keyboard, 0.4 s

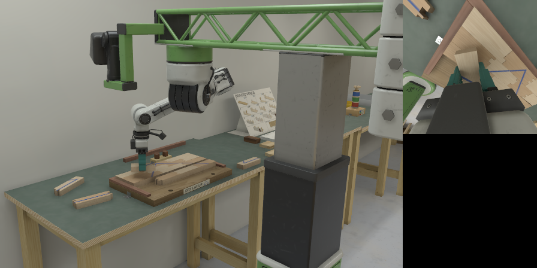R -244 575 1604, 0 100 0, -14 0 99, 41. Base. Camera 677, 0 26 97, 100 -1 0

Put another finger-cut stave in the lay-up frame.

> d21 f7 s52 q30 x10
